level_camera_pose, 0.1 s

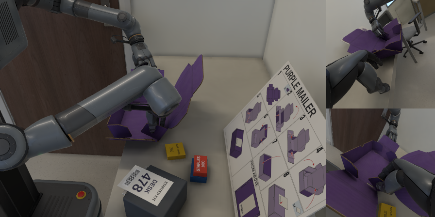R -46 556 661, -12 99 4, 2 -4 100, 0, tips 17 39 123, 24 53 125, 6 53 123, -13 52 120. L -96 566 1008, 10 97 -23, -42 25 87, 59, tips 17 -9 124, 27 -85 125, 6 -85 124, -16 -86 121. Base. Camera 1394, -1 59 81, 100 2 0
R489639415488599504502496600000t500500500i500500500m500500500r500500500 L476641502510597477458525587059t500500500i500500500m500500500r500500500 B500500500

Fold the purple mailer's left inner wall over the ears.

R489640415488599504502496600000t503522490i499485493m500494497r500498499 L475641496511597478456525586060
